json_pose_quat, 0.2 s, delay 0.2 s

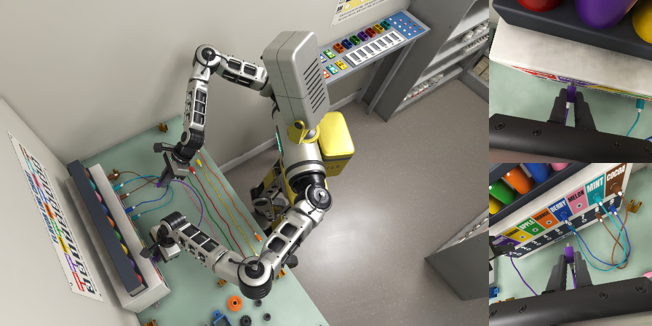R 514 35 223, 58 31 -75, 27 -95 -18, 14. L 545 274 153, 37 18 -91, 44 -90 0, 14. Base. Camera 349 559 1277, -11 -47 -88, -99 14 5
{"right": {"position": [0.514, 0.035, 0.223], "rotation": [0.129, -0.931, -0.100, -0.326], "gripper": 0.014}, "left": {"position": [0.545, 0.274, 0.153], "rotation": [0.046, -0.952, -0.221, -0.205], "gripper": 0.014}, "base": [0.000, 0.000, 0.000]}

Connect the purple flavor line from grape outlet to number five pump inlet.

{"right": {"position": [0.515, 0.036, 0.222], "gripper": 0.000}, "left": {"position": [0.556, 0.279, 0.153], "rotation": [0.046, -0.952, -0.221, -0.208], "gripper": 0.000}}
